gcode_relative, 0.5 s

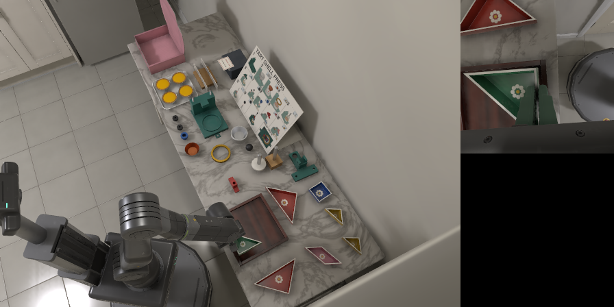R 410 126 149, 25 -19 -95, -80 -59 -10, 4. Base. Camera 471 -193 1549, -9 45 -89, 99 14 -2

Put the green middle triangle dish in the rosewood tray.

G91 G1 X7.7 Y2.5 Z-66.7 A-0.7 B1.3 C-0.1 S0.0
